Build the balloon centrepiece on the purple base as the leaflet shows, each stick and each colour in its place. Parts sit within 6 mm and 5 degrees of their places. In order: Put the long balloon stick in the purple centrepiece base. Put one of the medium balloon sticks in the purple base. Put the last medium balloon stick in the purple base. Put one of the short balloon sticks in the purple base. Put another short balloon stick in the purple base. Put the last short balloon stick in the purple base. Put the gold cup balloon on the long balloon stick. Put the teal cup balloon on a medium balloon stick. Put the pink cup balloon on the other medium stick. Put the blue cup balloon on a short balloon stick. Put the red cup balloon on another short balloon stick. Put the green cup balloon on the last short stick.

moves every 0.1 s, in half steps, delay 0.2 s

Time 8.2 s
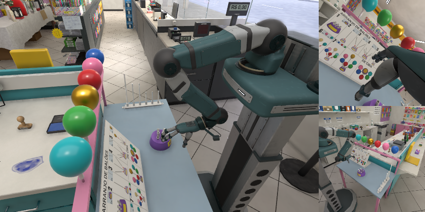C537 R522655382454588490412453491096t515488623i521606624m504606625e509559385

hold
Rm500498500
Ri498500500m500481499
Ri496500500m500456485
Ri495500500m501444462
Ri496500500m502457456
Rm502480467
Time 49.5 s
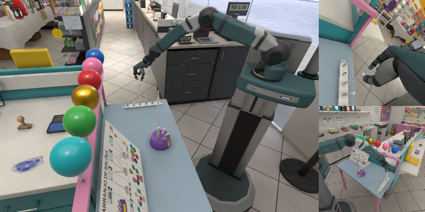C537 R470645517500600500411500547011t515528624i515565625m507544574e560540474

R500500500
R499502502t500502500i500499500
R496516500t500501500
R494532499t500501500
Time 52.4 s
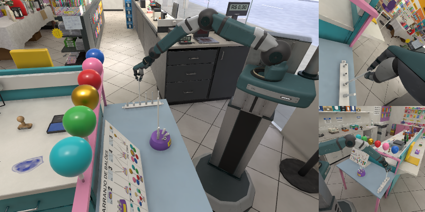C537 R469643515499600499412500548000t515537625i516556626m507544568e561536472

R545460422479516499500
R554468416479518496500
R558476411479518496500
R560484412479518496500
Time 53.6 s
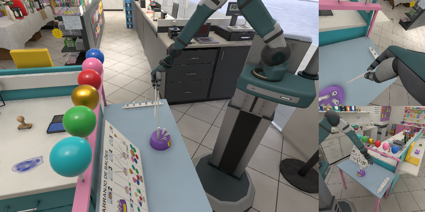C537 R501631464497593462433526570000t515537625i516556626m507544568e575505452

R501540475498498499500
R499522486
hold
hold
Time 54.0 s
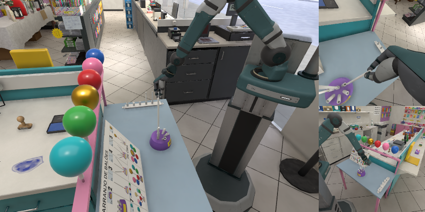C537 R504640455498591459434529569000t515537625i516556626m507544568e570509449

R500500500
hold
R501502498499502502500
R504504498498506503500
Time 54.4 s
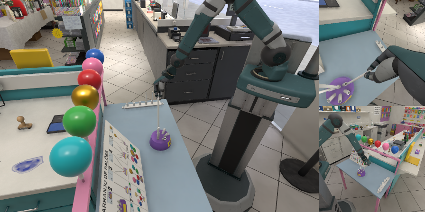C537 R504641454499591459434530569000t515537625i516556626m507544568e570509449

R504506498
R501506498
R501506498
R501506498
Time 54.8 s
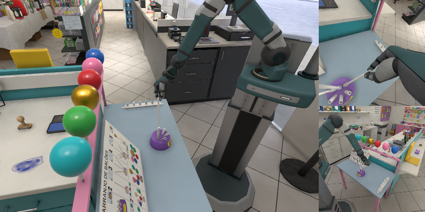C537 R504642454496591458435529570000t515537625i516556626m507544568e569510449

R501506498
R500506496
R499506497
hold
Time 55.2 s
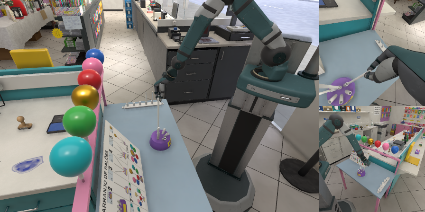C537 R504644454496591458435529570000t515537625i516556626m507544568e568511449

hold
hold
R499504497
R500510496500498500500
R500512493
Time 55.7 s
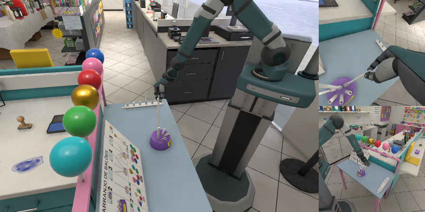C537 R504644453496591458435529570000t515537625i516556626m507544568e568511449

R500512493
R501512494
R500512496500498500500
R500508496
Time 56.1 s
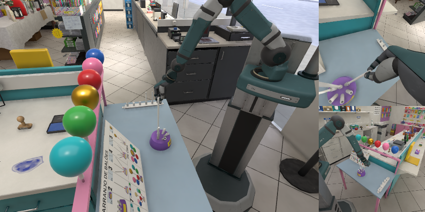C537 R504647452497591458434530569000t515537625i516556626m507544568e567513449

R499506497
hold
Rt501504499i501496499
Rt500501500i500499500
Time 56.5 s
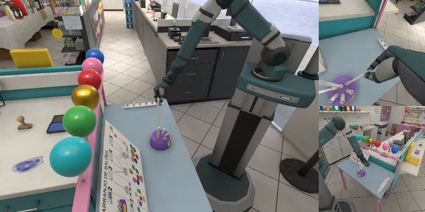C537 R504649451497591458434529569000t515537625i516556626m507544568e565514449

Rt500499500i500501500
Rt500497500i499503500
Rt500495500i499505500
Rt500492499i499508499m500500502
Rt500495500i499506500
Ri500503500
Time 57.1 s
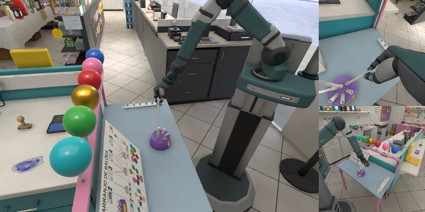C537 R504649451497591458434529569002t515535625i516559626m507544568e565514449

Rm500500502
Rm500500502
hold
Rm499500502
hold
R500496500t500499500i500501500m500500502
R500482507500502500500
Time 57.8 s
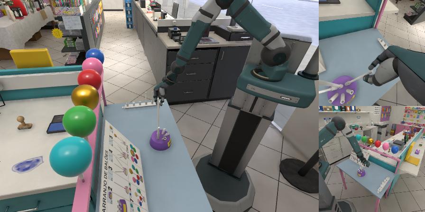C537 R504649451497591458434529569009t515529625i515564626m507544572e565514449

R500466516m500500501
R499456525502504501500
R499456532
R495464551506500501500
